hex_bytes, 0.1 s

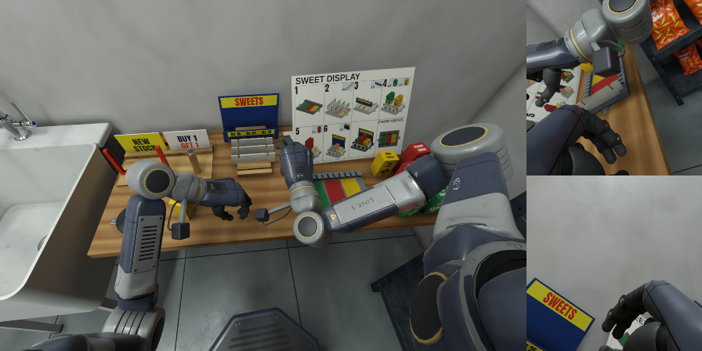R 53 435 426, -14 50 86, -8 -87 49, 13, tips 15 33 125, 24 61 125, 7 61 125, -10 41 66, -22 39 59. L -71 509 271, 9 99 4, -94 10 -33, 14, tips 15 -32 124, 24 -61 126, 7 -60 125, -10 -40 66, -22 -40 59. Base. Camera 615, 0 79 62, 100 0 0

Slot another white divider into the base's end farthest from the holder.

80B8017F6800800800DC980080080080080080080080080080080080080080080080680B7FC8087FF800DBC8008008008008008008008008008008008008008008007CD900871
